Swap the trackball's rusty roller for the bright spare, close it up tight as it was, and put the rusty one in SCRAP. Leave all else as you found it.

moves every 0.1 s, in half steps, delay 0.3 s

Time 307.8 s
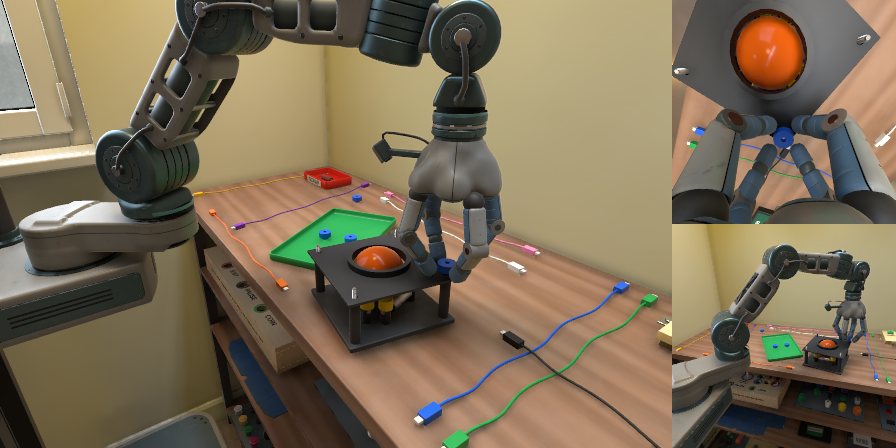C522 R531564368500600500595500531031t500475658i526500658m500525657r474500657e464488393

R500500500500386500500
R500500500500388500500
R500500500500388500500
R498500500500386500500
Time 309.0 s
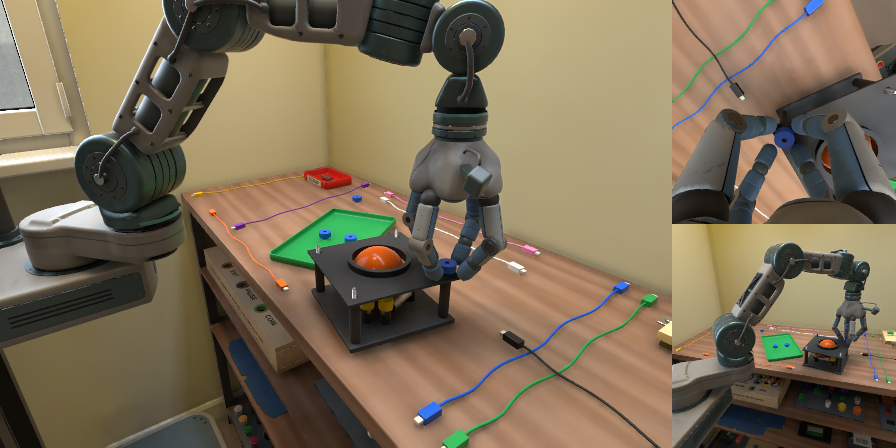C522 R531564368500600500434500575031t500475658i526500658m500525657r474500657e462488387

R500500500500502500500t500506500i494500500m500496500r505500500
R500500500500510500500t500506500i494500499m500496500r505500500
R500500500500548500500t500501499i494500499m500496500r505500500
R500500502500588500500t500502499i497500499m500499500r502500499
R500500502500608500500t500506497i491500496m500492496r508500496
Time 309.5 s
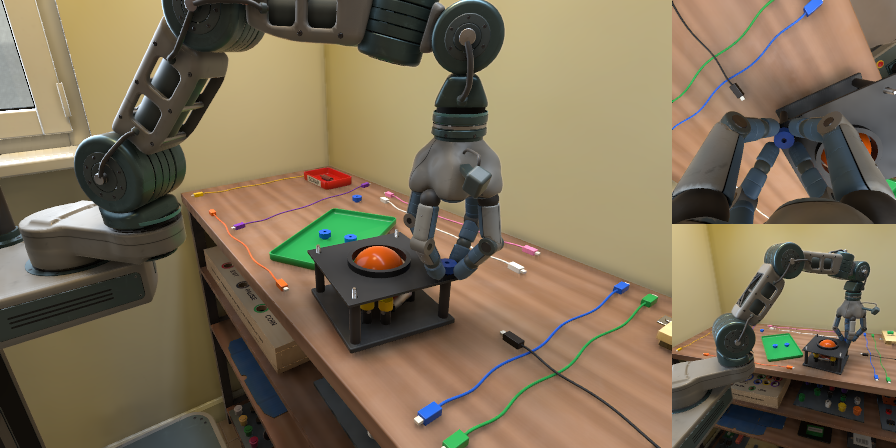C522 R531564368500600500435500576023t500480658i521500658m500521657r479500657e462488387

R500500502500612500500t500511495i484500492m500486493r514500492
R500500502500614500500t500513493i480500489m500483490r518500490
R500500502500614500500m500483491
R500498502500614500500t500512494r517500491
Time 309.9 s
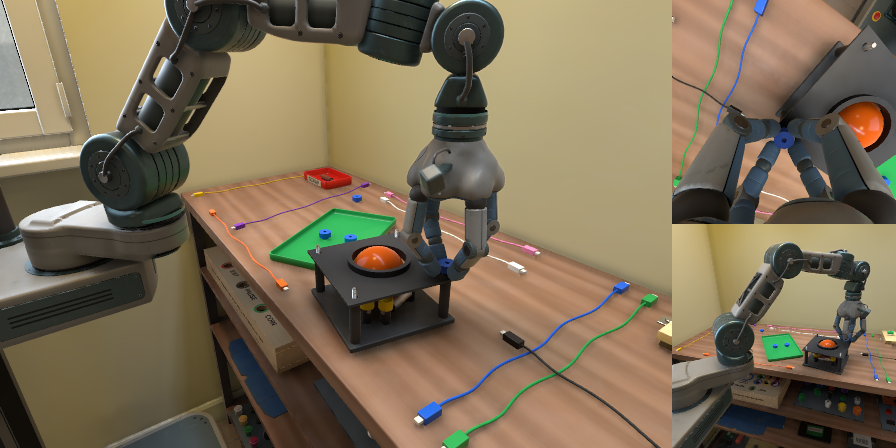C522 R531564368500600500482500598020t500481658i519500658m500520657r480500658e462487389

R500498502500614500500m500484492
R502498500500614500500
R502498500500614500500
R502498500500614500500
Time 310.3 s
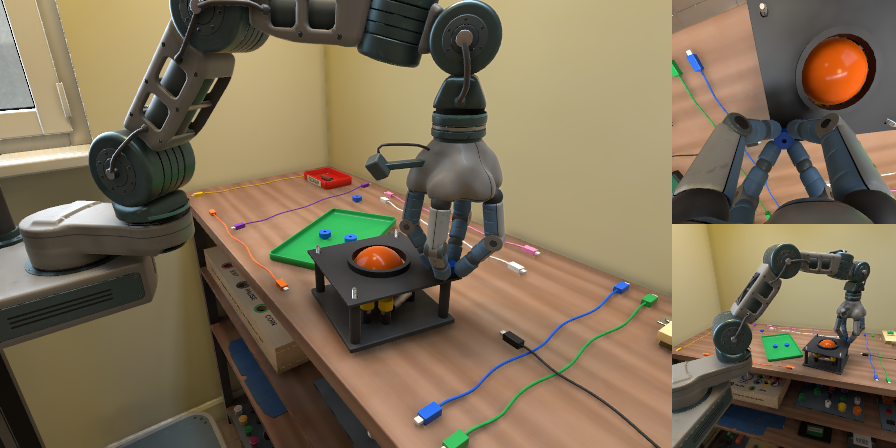C522 R530564368500600500561500579018t500482657i518500658m500519657r481500657e463488391

R502498500500612500500
R502498500500612500500
R502498500500614500500
R502498500500614500500
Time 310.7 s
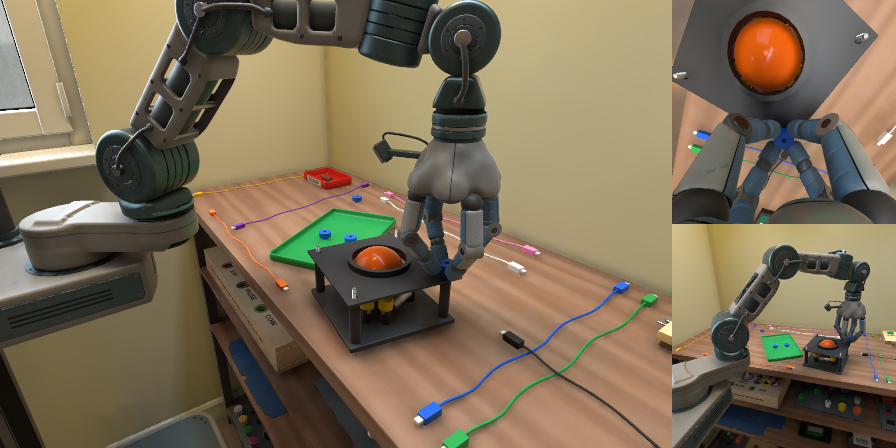C522 R530564368500600500600500508018t500482657i518500658m500519657r481500657e464489393

R500498500500614500500
R500498500498614500500
R500498500498614500500
R500498500500614500500
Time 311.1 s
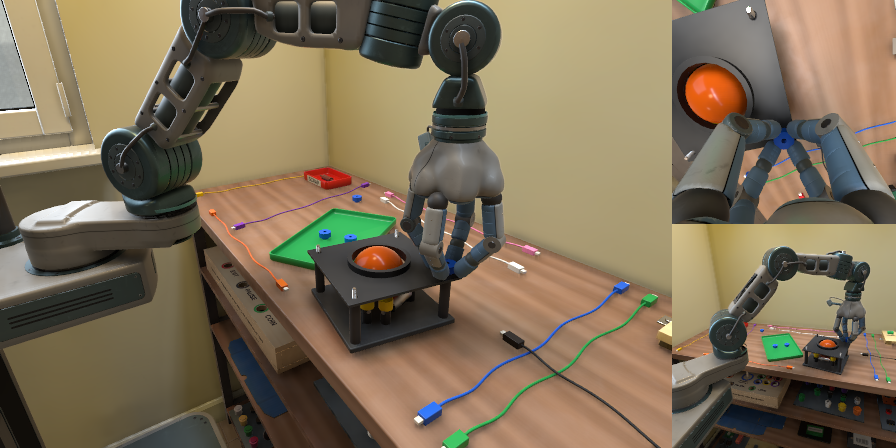C522 R531564368500600500574500432018t500482657i518500658m500519657r481500657e464490395

R500498500500614500500
R500498500500614500500
R500498500500614500500
R500498500500614500500
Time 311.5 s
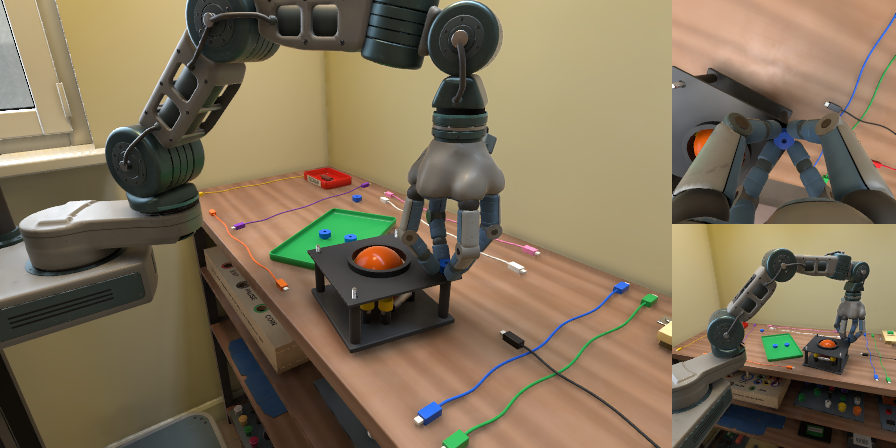C522 R531564368500600500500500400018t500482657i518500658m500519657r481500657e465491397

R500498500500614500500
R500498500498614500500
R500498500498606500500
R500498500500568500500
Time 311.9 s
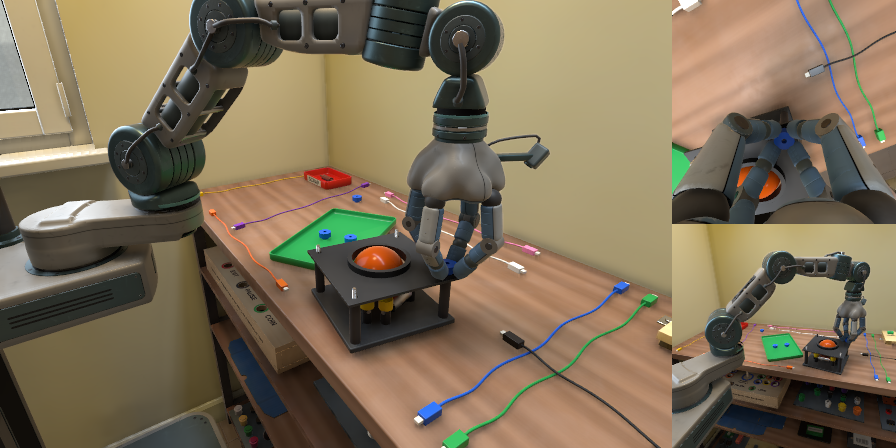C522 R531564368500600500426500433018t500482657i518500658m500519657r481500657e466492398

hold
hold
hold
hold
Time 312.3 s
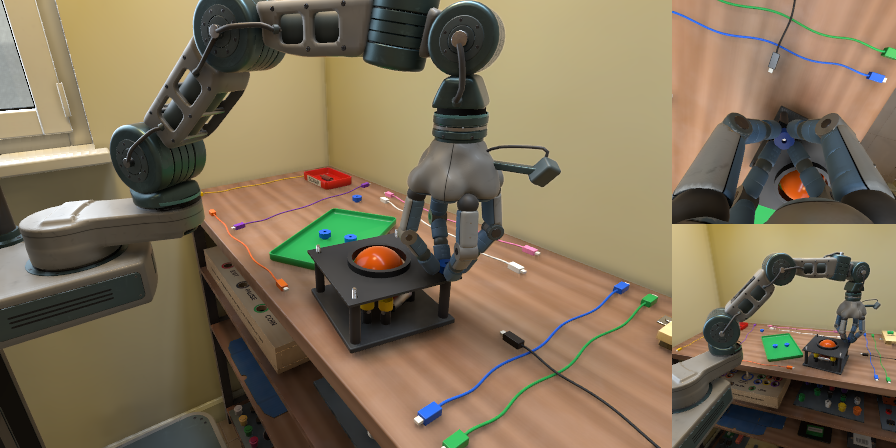C522 R531564368500600500400500497018t500482657i518500658m500519657r481500657e466494399

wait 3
Rt500506498i490500496m500491496r509500496
R500496502500492498500t500501500i501500500m500501500r501500500
R500496502500456498500t500498500i502500500m500502500r498500500
R500498500500416500500t500496500i504500500m500504500r496500500
R498500500500396500500t500494499i506500499m500505499r494500499
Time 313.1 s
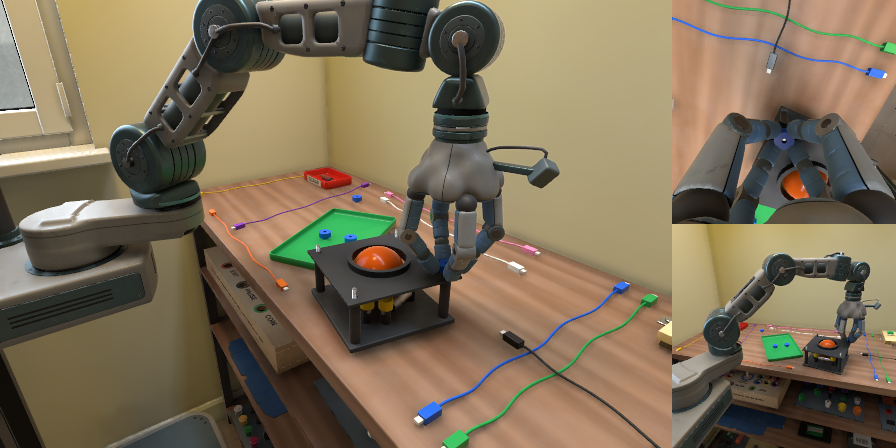C522 R531564368500600500400500498018t500482657i518500658m500519657r481500657e466494399

R498502500500392500500t500495500m500505500r495500500
R500500500500392500500i503500499m500502500r497500500
R500500500500392500500i501500500
R500500500500392500500
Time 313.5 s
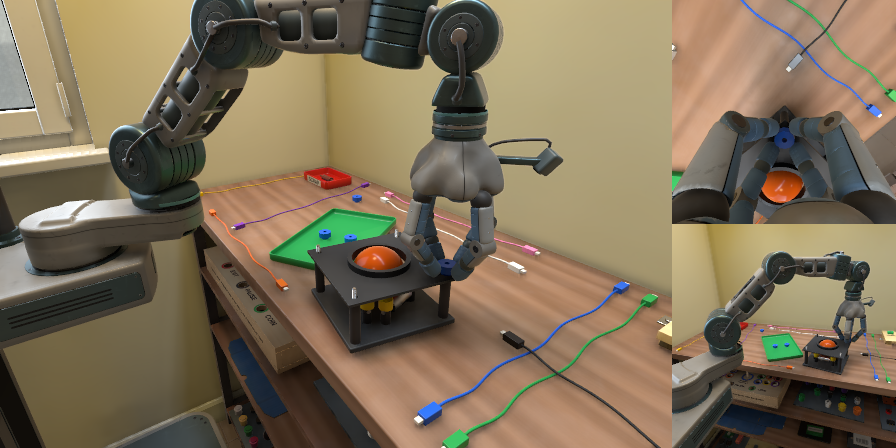C522 R531564368500600500414500450027t500478657i523500658m500523657r477500657e465492399

R500500500500392500500e502500498
R500500500500392500500
R500500500500392500500
R498500498500392500500
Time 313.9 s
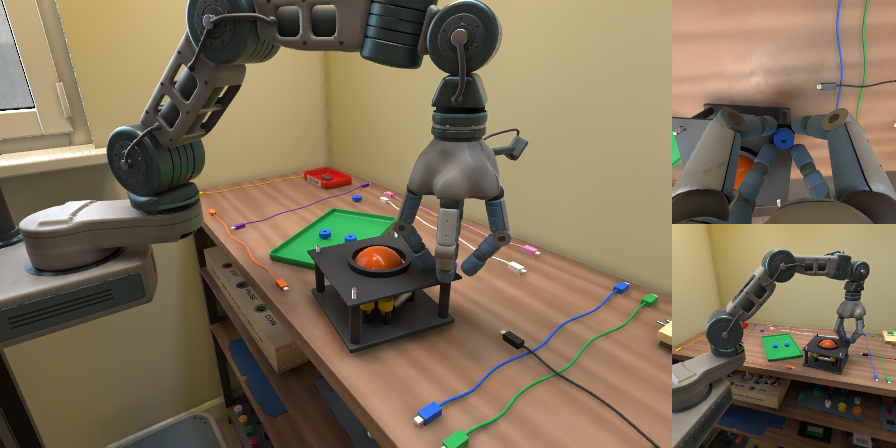C522 R531564368500600500475500403032t500475657i526500657m500526657r475500657e465491398

R500498500500392500500
R500500502500392500500
R500500500500392500500
R500500498500392500500
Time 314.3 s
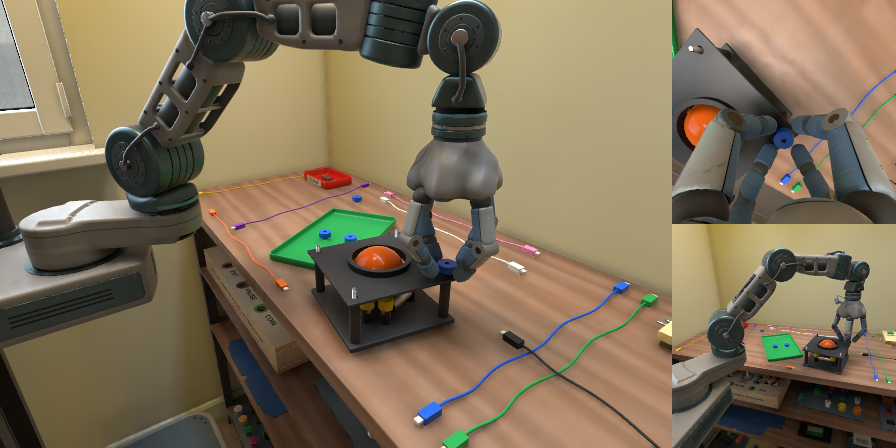C522 R531564368500600500551500414032t500475657i526500657m500526657r475500657e465490397

R500500500500392500500
R500500502500392500500
R500500500500392500500
R500500500500392500500
